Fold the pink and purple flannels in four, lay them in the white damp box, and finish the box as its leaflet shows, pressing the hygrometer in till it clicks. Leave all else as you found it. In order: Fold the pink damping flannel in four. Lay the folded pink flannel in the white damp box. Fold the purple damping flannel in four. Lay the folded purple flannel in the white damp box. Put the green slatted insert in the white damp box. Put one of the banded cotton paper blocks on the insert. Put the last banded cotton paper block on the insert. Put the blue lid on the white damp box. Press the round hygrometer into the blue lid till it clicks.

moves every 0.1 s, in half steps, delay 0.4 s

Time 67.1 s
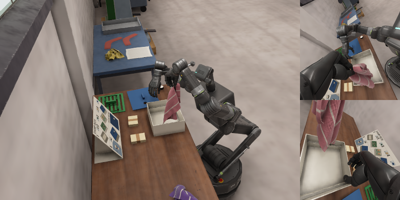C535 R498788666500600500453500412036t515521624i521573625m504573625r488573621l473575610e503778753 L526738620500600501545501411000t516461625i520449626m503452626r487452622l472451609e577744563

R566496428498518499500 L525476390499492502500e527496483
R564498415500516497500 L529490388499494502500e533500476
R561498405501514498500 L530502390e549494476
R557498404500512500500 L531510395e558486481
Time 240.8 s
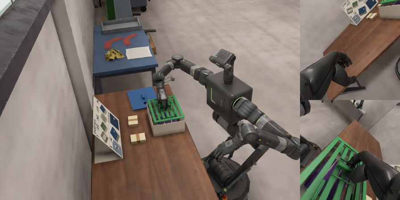C535 R508802649500600500518500402008t515534624i524557626m506558625r490543556l478542551e539758739 L583787504500600500600500496040t515481625i521426625m504425625r488425621l472424609e676775502

R493490502489502488500t503522491m500490495
R496496502491502492500t503524490i497487495
R499506502t504526489i497486494m499489494
R500512500498500499500
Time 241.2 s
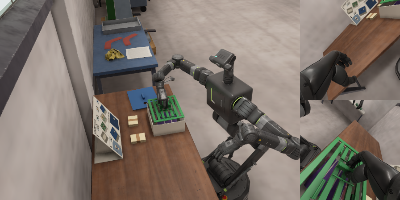C535 R508802649501600499518498402008t515534624i524557626m506558625r490543556l478542551e539758739 L583788504500600500600500496040t515481625i521426625m504425625r488425621l472424609e676775502

R500512500
R498512499
R498514499
R498514499
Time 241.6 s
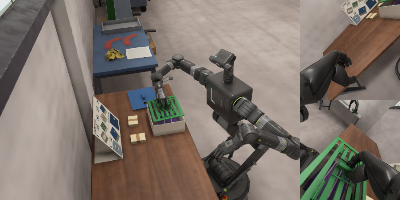C535 R508802649507599493516492402008t515534624i524557626m506558625r490543556l478542551e540758740 L583787504500600500600500496040t515481625i521426625m504425625r488425621l472424609e676775502

R500512500
R496510502
R492506506
R489504507502500501500
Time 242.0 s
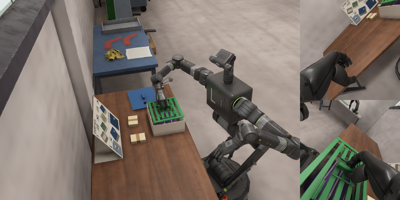C535 R508805649507599492517491402008t515534624i524557625m506558625r490543556l478542551e540759740 L583787504500600500600500496040t515481625i521426625m504425625r488425621l472424609e676775502

R495506503502500504500
R500510500503500505500
R504510498503500505500
R503506497503500505500
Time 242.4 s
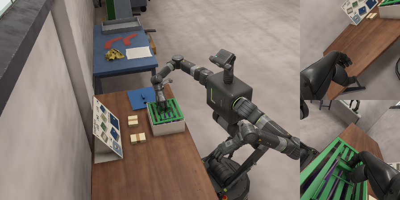C535 R507808650507599493517491402008t515534624i524557625m506558625r490543556l478542551e540759740 L583787504500600500600500496040t515481625i521426625m504425625r488425621l472424609e676775502

hold
hold
hold
hold
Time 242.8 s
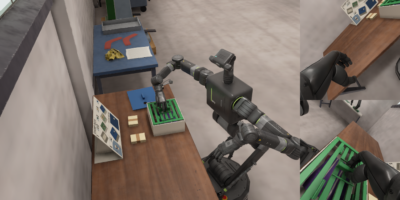C535 R507810650504600495517494402008t515534624i524557625m506558625r490543556l478542551e540760740 L583787504500600500600500496040t515481625i521426625m504425625r488425621l472424609e676775502

hold
R499498502
hold
hold
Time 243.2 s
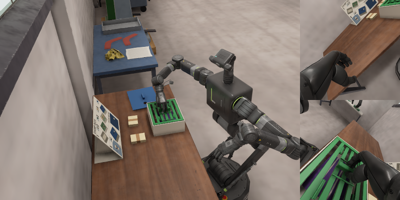C535 R507810650503600495517495402008t515534624i524557625m506558625r490543556l478542551e540760740 L583787504500600500600500496040t515481625i521426625m504425625r488425621l472424609e676775502

R498498499
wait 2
R501516498t503525490m500489495
R503532497
R503538497
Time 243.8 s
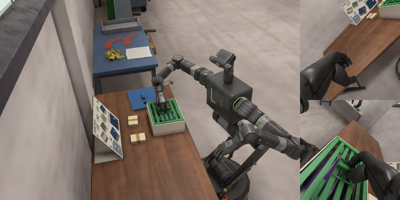C535 R507810650503600495517495402008t515534624i524557625m506558625r490543556l478542551e540760740 L583787504500600500600500496040t515481625i521426625m504425625r488425621l472424609e676775502

R500532500
R500526500t503524491i497487495m499490495
R500520500
R498514499
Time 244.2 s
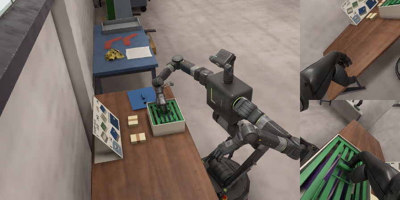C535 R507816650503600495517495402008t515534624i524557625m507558625r490543556l478542551e540760739 L583787504500600500600500496040t515481625i521426625m504425625r488425621l472424609e676775502

R498508499t502522491i498487495
R500504500
Rt502521492i498488495m499491496
hold
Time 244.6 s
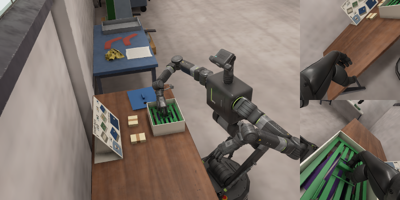C535 R507821650503600495517495402008t515534624i523558626m507558625r490543556l478542551e540761739 L583787504500600500600500496040t515481625i521426625m504425625r488425621l472424609e676775502

Rt502522492i498487495
Rm499490495
Rt501511497i499493498m500495498
R498496499t500500499i499500500m501500500
R497494500t500499500i499501500m500501500
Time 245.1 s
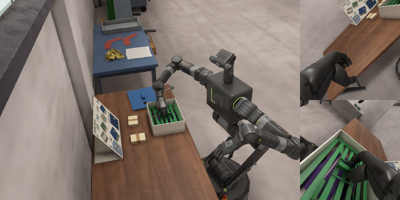C535 R507821650503600495517495402008t515534624i524557626m506558625r490543556l478542551e539761739 L583788504500600500600500496040t515481625i521426625m504425625r488425621l472424609e676775502

R497488500t500499500i499502500m500502500
R500476500t500499500i499502500m499502500
R500460500t500498500i500503500m500503500
R500454500t500492500i500509500m500508500r500499504l501498502
R498458499t500487500i500514500m500513500l500499503
R498458499t500484500i500517500m500517500r500498507l501498506
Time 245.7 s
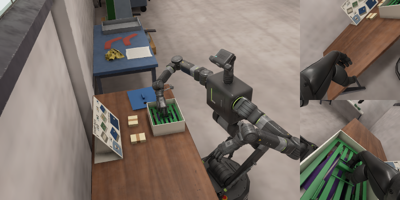C535 R507820650503600495517495402013t515532624i524560626m507560625r490543556l478542551e540761739 L583788504500600500600500496040t515481625i521426625m504425625r488425621l472424609e676775502

R498450499t500483500i500518499m500518500l500499504
R489450491t500482500i500517499m500518500r500500503e491484492 Le498500499
R474458478t500482500i500518500m500518500r500500502l500500502
R450476460502500501500t501482500i500518500m500518500r500500502
